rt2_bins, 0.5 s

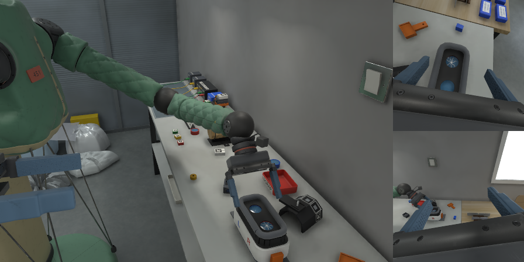R 502 -721 478, 96 27 -7, 28 -93 24, 110. L 816 -373 148, 16 -69 -71, -97 -23 0, 110. Base. Camera 642 -1006 674, 2 89 -45, 100 -3 -2

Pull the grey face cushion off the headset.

0 128 128 128 128 128 128 0 132 126 117 128 128 128 0 128 128 128
